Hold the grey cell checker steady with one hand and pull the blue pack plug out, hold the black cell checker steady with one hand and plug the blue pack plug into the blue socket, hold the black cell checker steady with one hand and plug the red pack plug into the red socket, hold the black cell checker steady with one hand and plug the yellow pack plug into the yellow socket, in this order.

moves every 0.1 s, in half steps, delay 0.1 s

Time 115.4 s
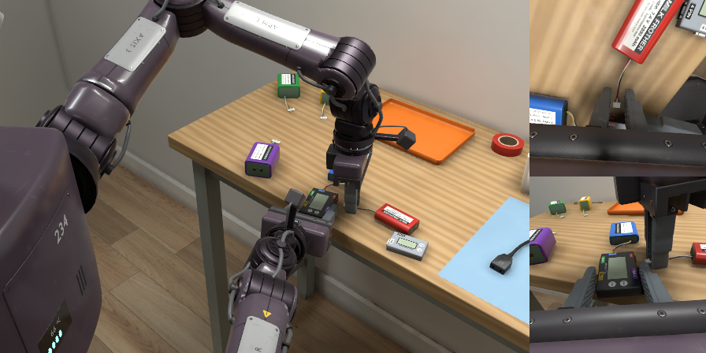C537 R523665452541521589591500458053e486640314 L539668452505600498467500406014e466578476

L497496500500500500497
hold
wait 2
L496500498
L496502498
hold
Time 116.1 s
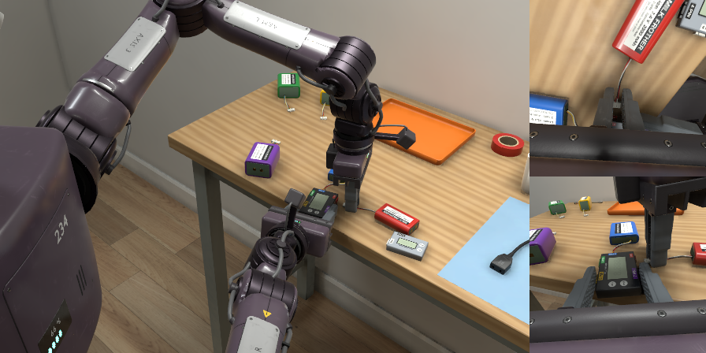C537 R523665452541521589591500458053e486640314 L539668452505600498467500406010e466578477

hold
L496498501504502505495
L494494502504506509495
L493492500503510508495
L488492501501512504500
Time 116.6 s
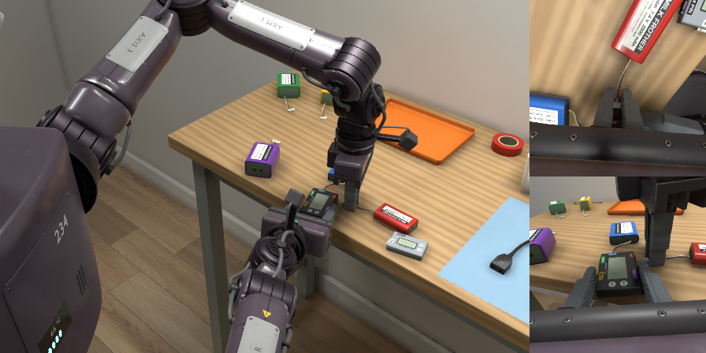C537 R523665452541521589591500458053e486640314 L538667453501600500464500407010e468577475

L491494502501508502500
hold
hold
hold
L497498500
hold
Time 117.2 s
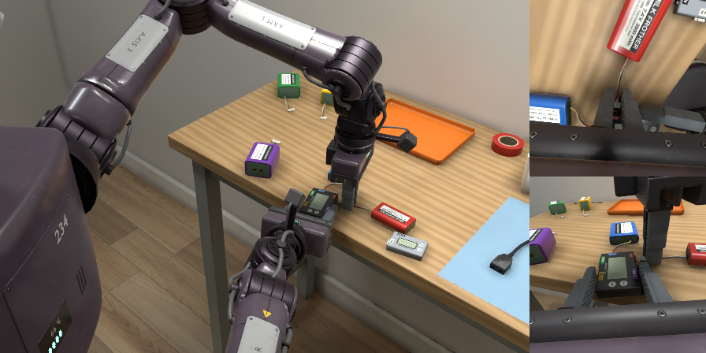C537 R523665452541521589591500458053e486640314 L537667453500600500459500409009e468576474

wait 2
L496498498
L494498499500502500500
L492498503
R500498497 L491498504
R502498496500502500500 L490498503
R504498495500504500500 L491498502501500502500e502492493
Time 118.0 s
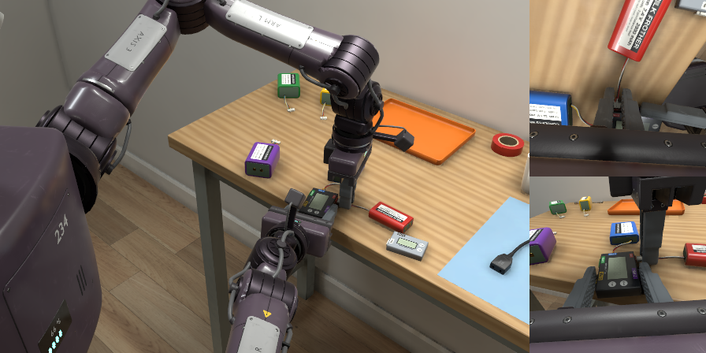C537 R522665452541521589591500458053e486640314 L536667454500600500458500409009e466576475

R505498494 L491500502e505486486
L491500502e504488489
R508498494
hold
hold
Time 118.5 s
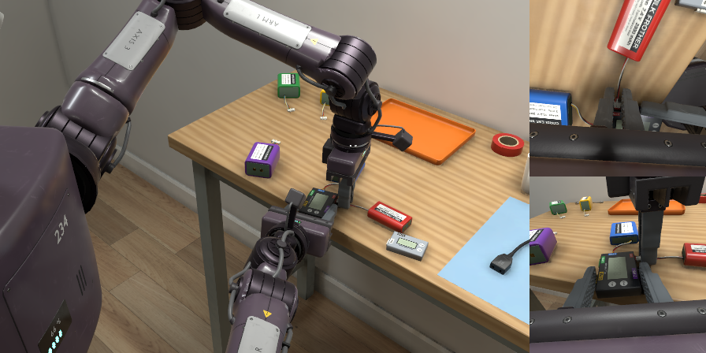C537 R522665452540521589591500459053e486640314 L536667454500600500458500409009e466574474

hold
R508498494499506498500
R510498493 L490500500
R511498492500508500500 L487500502502500503500
R513498491
R516498491 L484500505
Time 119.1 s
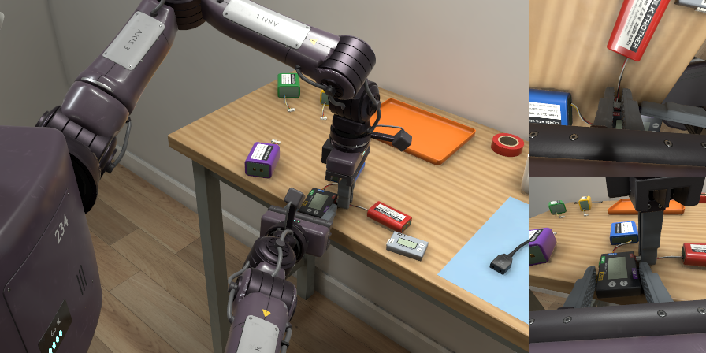C537 R522665452541521589591501458053e486640314 L535667454500600500458501409009e466574474

R519498489499510498500 L482500506502498506500
R521498487499512498500 L482500506
R522498486 L482502506
R522500486499512498500 L482502506
L482502506
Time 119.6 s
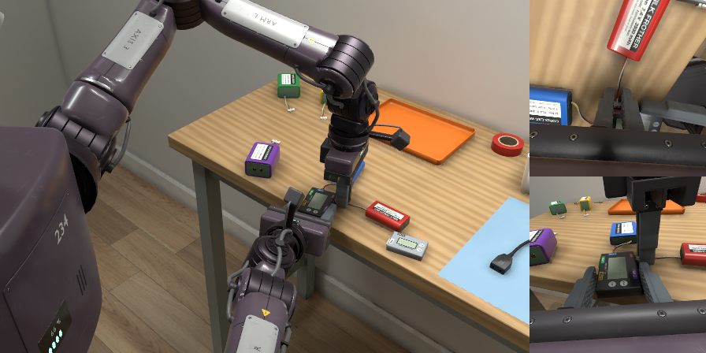C537 R522665452541521589591501458053e486640314 L535667454500600500459500409009e465574474

L482502506
hold
hold
R522498486500510497500 L485502503
R519498489 L488500504
R516498491499508498500 L493500500502500503500
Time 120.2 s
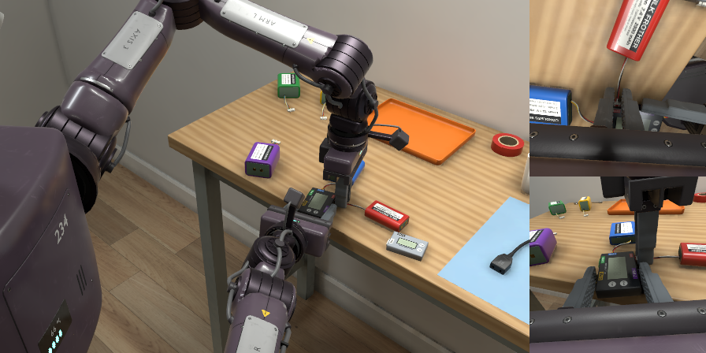C537 R522665452541521589591501458053e486641314 L534667455500600500459500409009e465574474

R511498492499504498500 L499500498
R505498494499502498500 L502500496501500502500
R500498497500500497500 L504498495500500500500
R497498500
R494498502500498500500
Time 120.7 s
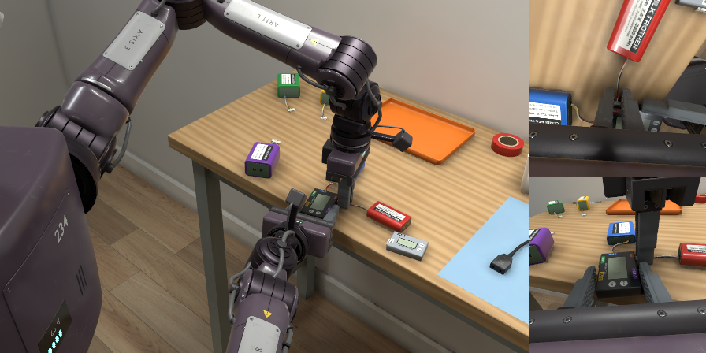C537 R523665451542521589591500458053e486640314 L535667454500600501458500409009e466574473

L497498500
L496498501
R496498501 L493498500
L493498500
hold
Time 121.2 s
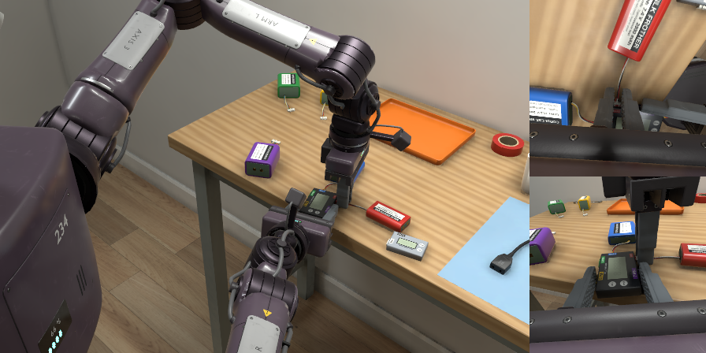C537 R523665452541521589591500458053e486640314 L535667455500600500459500409009e466574474

R500498497
L496498498
hold
L496498498500500500510
L496498498500500500507
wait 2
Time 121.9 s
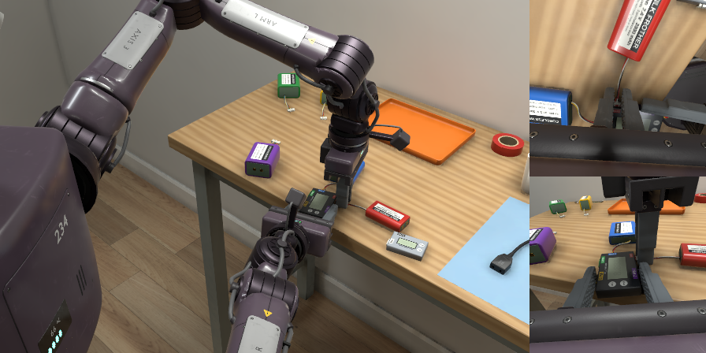C537 R523665451541521589591500459053e486640314 L534667454500600500459500409019e465574474

L497496500
L497490500
R496498498500502500510 L498482501
R496498498500502500508 L498472511499494498500
L499466526499486496540
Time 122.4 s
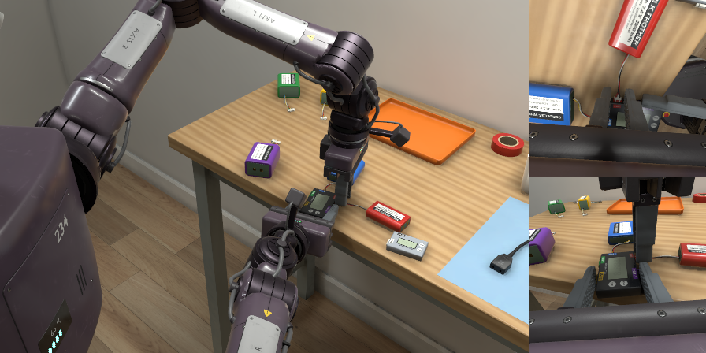C537 R523665451541521589591500458053e486640314 L535664456500600500460500408016e464573475

L499466553497470492500e472490509
L499470580497456490500e462494516
L500474602498446484500e459512528
L501482613500442483500e459516528
R499498498502500499500 L502484618501438482500e465514520
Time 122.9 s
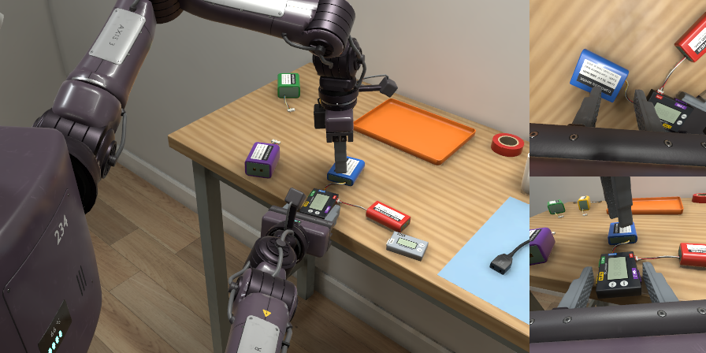C537 R523665451541521589591500458061e486640314 L535657475511599500495500400048e455573479

R499498496 L503482619504438482500
R494498489505500496500 L503484619505438484500
R491496484511498494500 L501488619508436484500
R488498477515498494500 L502490620511436484500
R487498472517500493500 L502492620514436485500
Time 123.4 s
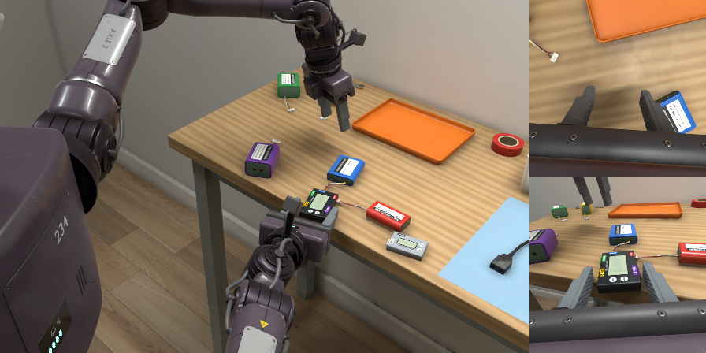C537 R521665449541513590591500459061e485643310 L536653512523596516557500418056e447579485

R487498479512500493500 L502494620515436487500
R492496486509498496500 L501494619516438488500
R494498492 L501494613516442491500
R498500497502500499500 L502496600514448492500
R497498500 L502496570514460495500
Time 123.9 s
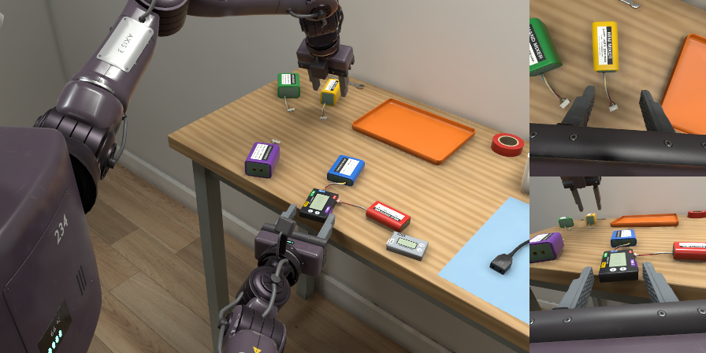C537 R520665445541506591591500459061e484646307 L537653541518591538591500458056e455580483

L500496544510474497500
L501496519
L497498502502498499500
hold
hold
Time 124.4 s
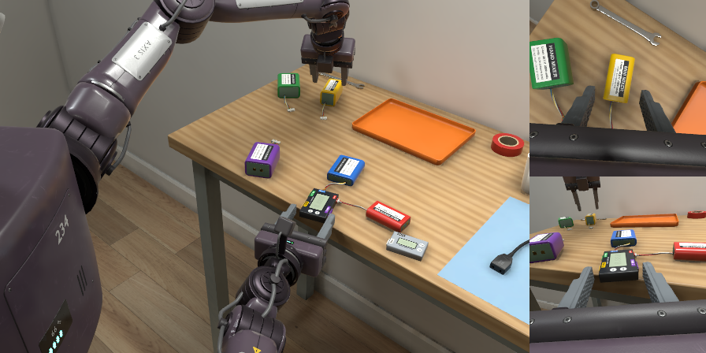C537 R520665445541505591591500459061e484646308 L537652550513588545596500473056e465582479

L498498497
hold
L497502500500502500500
R500498497 L498510504500508500500
R500498497500502500476 L500522510500512500500
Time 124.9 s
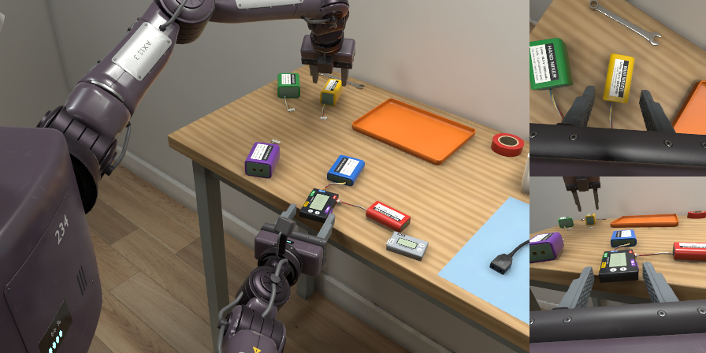C537 R520665445541505591591500459061e484646308 L537653551513588545596500471056e465582479

L502532516500512500500
L503536518502510499500
L503536515
L504528512
L502518509
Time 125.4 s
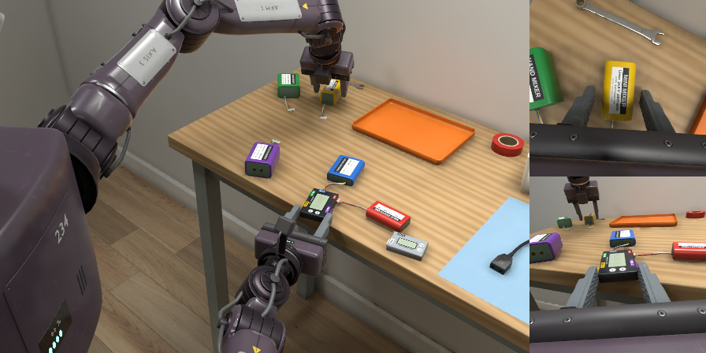C537 R520665445542506591591500458049e484646308 L539663555517588544593500464056e466587481

L500508503
hold
hold
L495498496500500500469
hold
hold
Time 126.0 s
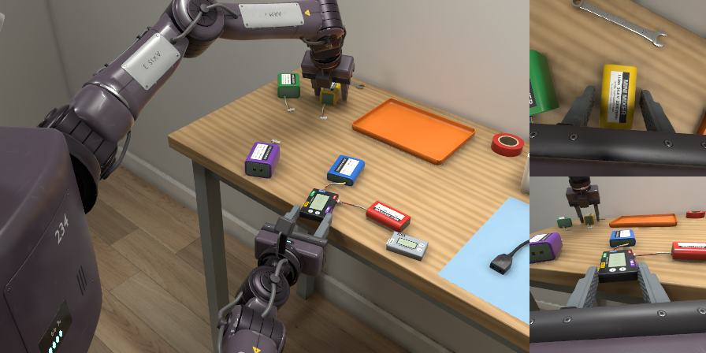C537 R520665445542506591591500458049e484646308 L540665556517588544593500464056e468589480

hold
hold
hold
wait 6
L495496496
hold
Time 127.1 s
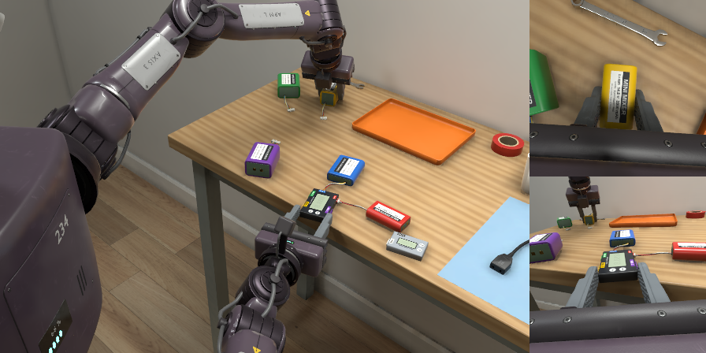C537 R520665445542506591591500458049e484646308 L540665556517588544593500464038e468589480

hold
hold
R503498498 L495488496
R513498498 L495478494
R528496497 L494466485500496500500
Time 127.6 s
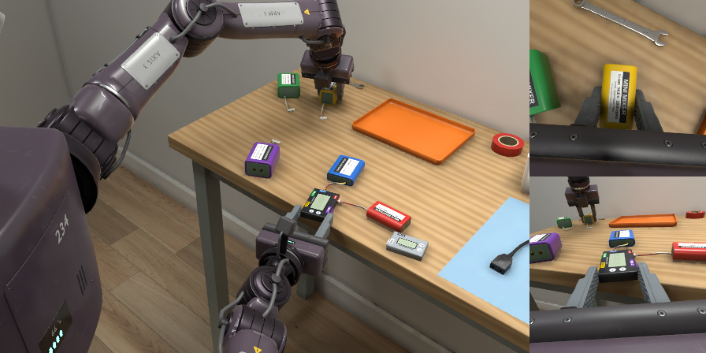C537 R521665445542506591591500458049e484646308 L539664556517588544593500464038e467589480

R539496499 L489458468500492500500
R543496498502500499500 L480456443500486500500
R540498498 L470460418500478500500
R529498496 L463466398500472500500
R518498497 L460472385500470500500e477458489
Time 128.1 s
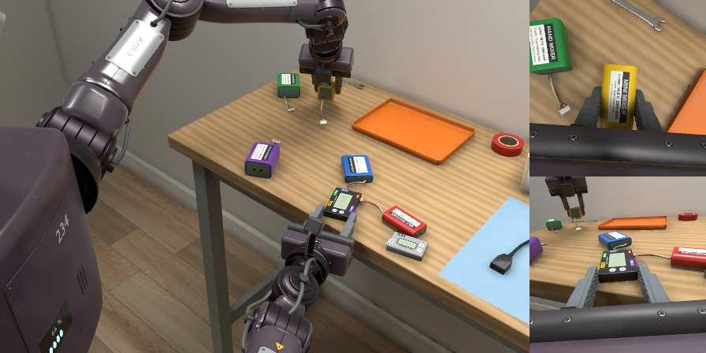C537 R532665446541505591591500459049e485644310 L535655542511588546597500477038e460582481

R509498498 L458476382500468500500e492438469
L458478382501466502500e506426451
L456482383500466503500e514432445
R498498497 L456490383498468501500e514452452
L456500383498468501500e517464455
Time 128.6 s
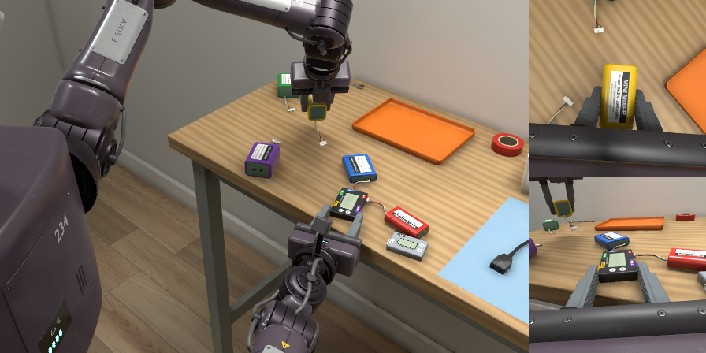C537 R534665445541505591591500459049e485643311 L525649511497588548600500506038e456566473

L459510384498466501500e524476462
L461524387498468501500e531492475
L462536394498470501500
L469540414500476500500
L477540438500482500500
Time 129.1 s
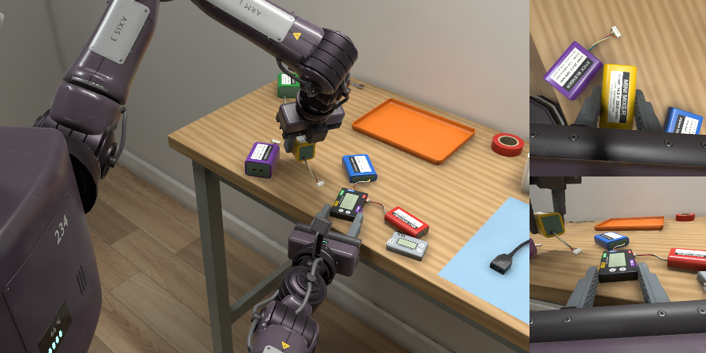C537 R534665445541505591591500459049e485644311 L515655482484588545594500534038e460560466

L486538463498490501500
L493534483
L497524492
L498514497500500500518
L498506497
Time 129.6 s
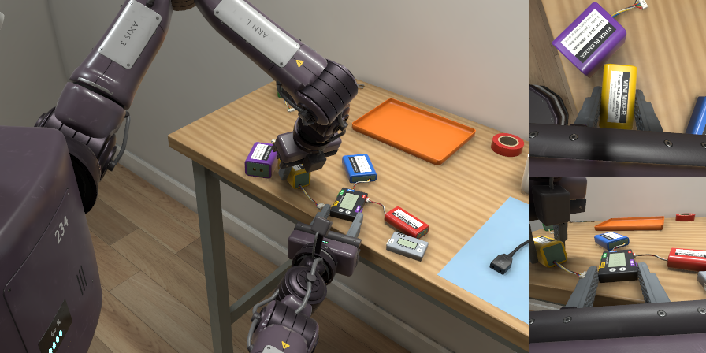C537 R534665445541505591591500458049e485644311 L513665475481588543592500540038e466563465

hold
hold
hold
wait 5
L498498501
hold
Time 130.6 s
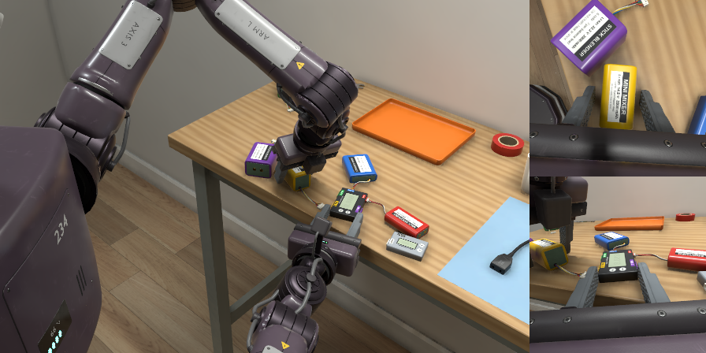C537 R534665445541505591591500459049e485644311 L513665475481588543592500540056e467564465

hold
hold
L499490498
L498478497499498498500
L500466493498498497500e488480487
L502460486492496496466e485472479
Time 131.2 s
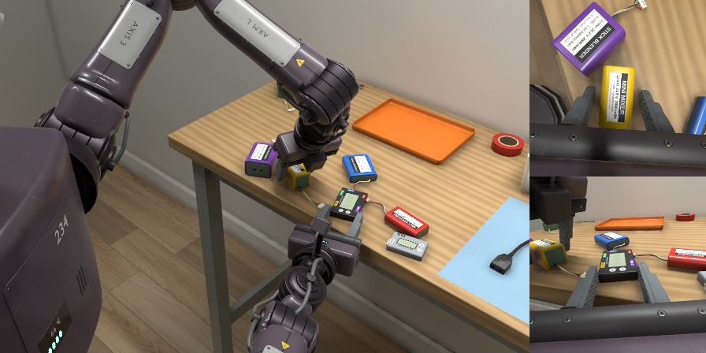C537 R534665445541505591591500459049e485644311 L513663475481588543591500540056e466563465

L510464470482490493500e482484496
L518478454473484487500e480502520
L526502441465478479500
L529520434459476475500
L523532441465478479500
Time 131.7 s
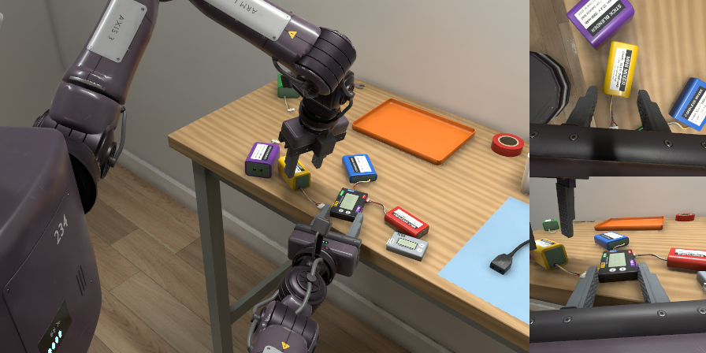C537 R534665445541505591591500458049e485643311 L517657466487596523586499551043e459561468

L520536453474484482500
L512530469483490487500
L504518485492494493500
L500506493498498497500
hold
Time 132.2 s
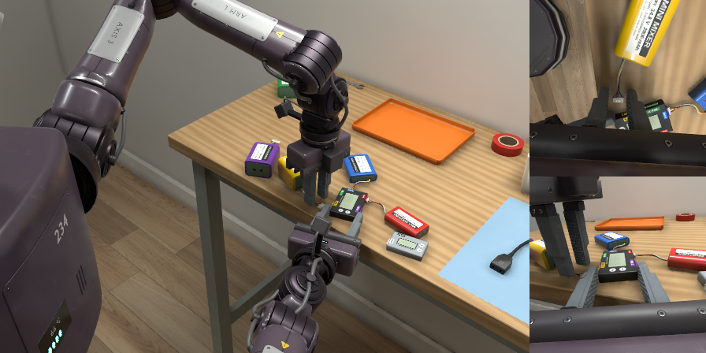C537 R534665445541505591591500459049e485644311 L522665455499600501578500562022e455571478

hold
L497498500
L497500500
L498504501501496502500
L498506501501492502500
L498508501503490500500
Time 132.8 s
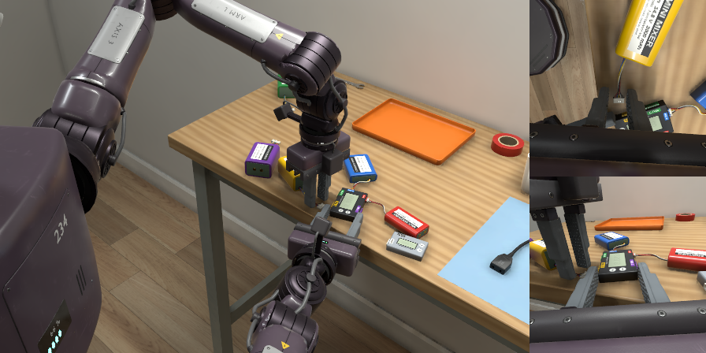C537 R534665445542505591591500458049e485644311 L522667455499600501577500564022e456572478

L497508500504490502500
hold
hold
L497498500
hold
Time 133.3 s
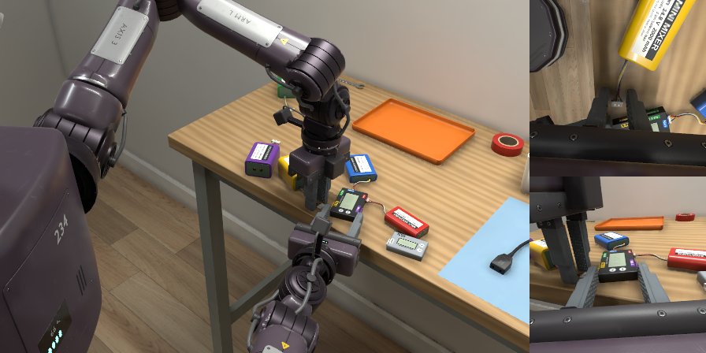C537 R534665445541505591591500458049e485644311 L522668455498600502574500568022e457572477

L497498500500500500497
L499498498500500500496
hold
hold
L496498498500500500497
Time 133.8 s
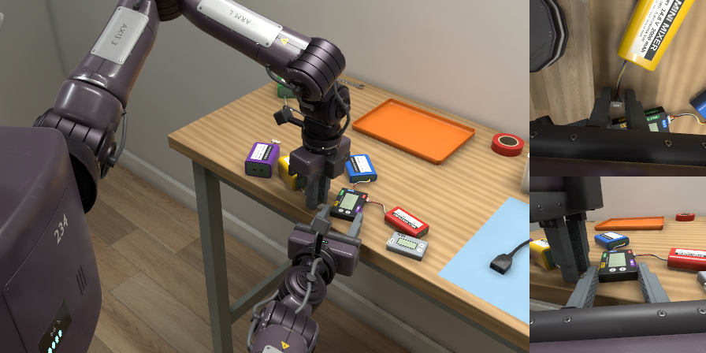C537 R534665445541505591591500458049e485644311 L522668456498600502574500568018e457572477

hold
L497498500500500500497
hold
hold
L499500498502500499496
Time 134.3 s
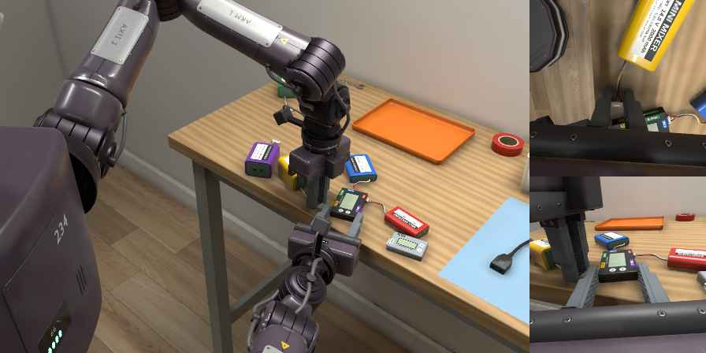C537 R534665445541505591591500458049e485644311 L522668456498600502574500568015e457572477

L499502498502500499509
hold
hold
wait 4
L499498496498490497490
L501496494496478498500
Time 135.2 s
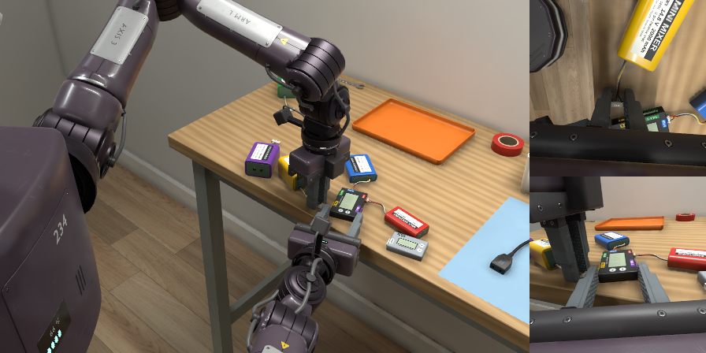C537 R534665445541505591591500458049e485644311 L522668456498600503574500568015e457572477

L504492495496462498500
L507492492499454498500
L507494492500458497500
L504496495500470500500
L500498497500484500500
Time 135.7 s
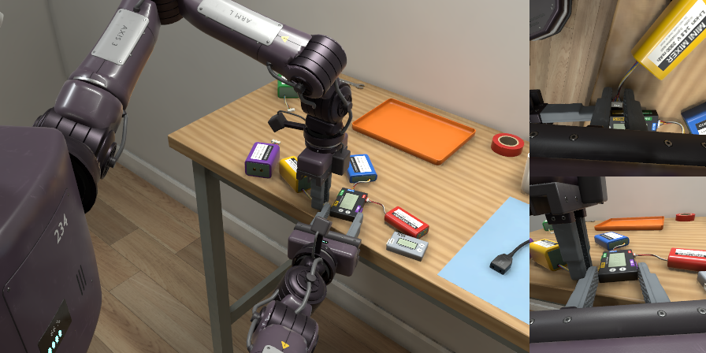C537 R534665445541505591591500458049e485644311 L524667454500600500545500589014e457574479

hold
hold
L500496497
L503496498
R497498500 L505498496499500498500
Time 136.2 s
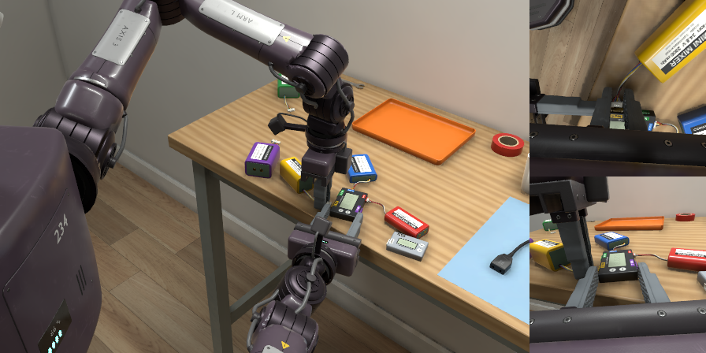C537 R534665445542505591591500458049e485643311 L525667454500600500541500591014e458574478

R496498501 L506498495
R493498500500498500500 L505498494
R490498503500496500500
R488498504 L504498495
R486498505500496500500
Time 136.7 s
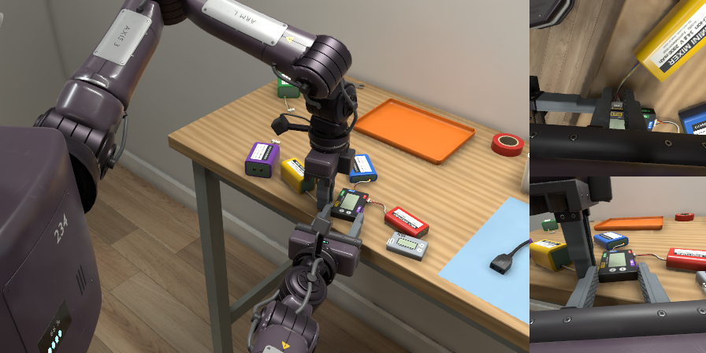C537 R534665445542505591591500458049e485643311 L526667454500600500541500591014e459574478

hold
hold
L503496498499500496500
L505496496
R484498505500494500500
R484498505 L505494494
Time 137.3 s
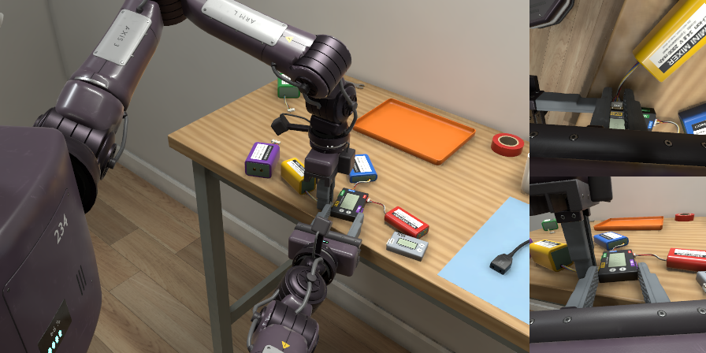C537 R534665445542505591591499458049e485643311 L526667454500600500541500591014e458574478

R482498506
L508494494
hold
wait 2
R483498507 L505494496
R485498506 L502494496
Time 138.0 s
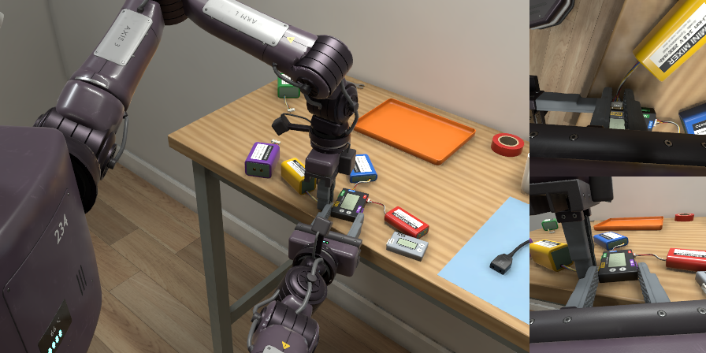C537 R534665445542505591591499458049e485643311 L526667454500600500541500591014e459573478

R488498504501496502500 L499496498
R491500502501498502500 L494496499499500498500
R496498501500500500500 L493498500500500500500
R499498498 L493498500
L493498500
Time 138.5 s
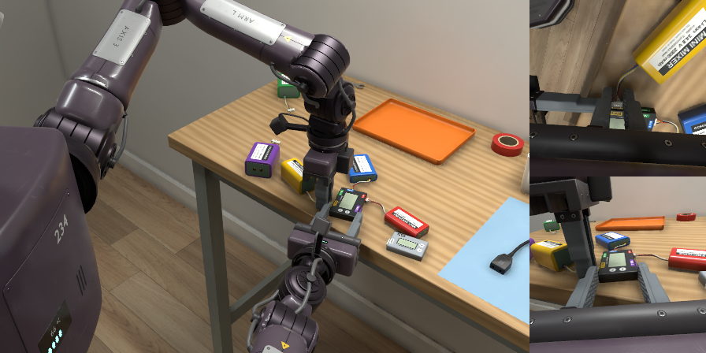C537 R533665446541505591591500459049e485643311 L525667454500600500541500591014e458574479

hold
R500498497500502500500
hold
hold
hold
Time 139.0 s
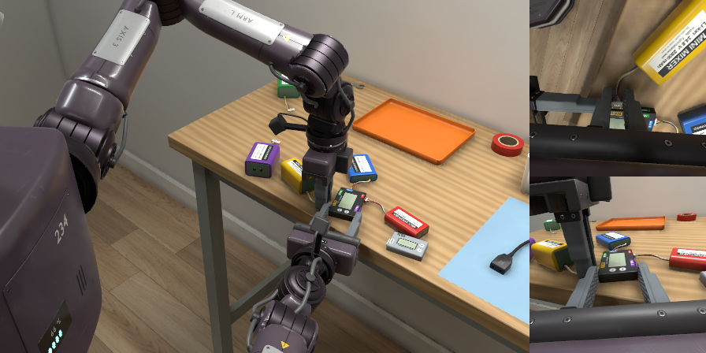C537 R533665446541505591591500459049e485644311 L525667454501600500541500591014e457574479

L494498499501498502500
L498498497500498500500
R500498497500500500500 L500498497
R497498500 L500496497
R494498502500498500500 L500496497
R491498502
